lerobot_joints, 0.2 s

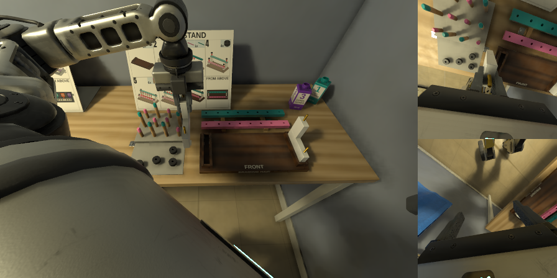R joints 107 56 -79 132 -66 102 -101, 295 -186 291, 0 0 -100, 0 100 0, 110. L joints 64 77 -58 127 89 -99 90, 333 308 187, 0 0 -100, 65 -76 0, 17. Torso joints 464. Base. Head 37 53. Camera 99 45 489, 49 36 -79, 60 -80 0
{"right_j1.pos": 106.9, "right_j2.pos": 56.2, "right_j3.pos": -79.4, "right_j4.pos": 131.7, "right_j5.pos": -66.2, "right_j6.pos": 101.5, "right_j7.pos": -101.1, "right_grip.pos": 100, "left_j1.pos": 64.1, "left_j2.pos": 76.7, "left_j3.pos": -57.8, "left_j4.pos": 127.3, "left_j5.pos": 89.4, "left_j6.pos": -99.1, "left_j7.pos": 89.7, "left_grip.pos": 16, "t1.pos": 464.2, "forward.pos": 0.0, "left.pos": 0.0, "turn_left.pos": 0.0, "pan.pos": 37.0, "tilt.pos": 52.6}

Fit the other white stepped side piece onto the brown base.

{"right_j1.pos": 107.0, "right_j2.pos": 56.1, "right_j3.pos": -79.4, "right_j4.pos": 131.7, "right_j5.pos": -66.1, "right_j6.pos": 101.6, "right_j7.pos": -101.0, "right_grip.pos": 100, "left_j1.pos": 64.8, "left_j2.pos": 66.8, "left_j3.pos": -61.4, "left_j4.pos": 124.9, "left_j5.pos": 84.8, "left_j6.pos": -99.8, "left_j7.pos": 94.0, "left_grip.pos": 0, "t1.pos": 463.8, "forward.pos": 0.0, "left.pos": 0.1, "turn_left.pos": 0.0, "pan.pos": 37.0, "tilt.pos": 52.6}
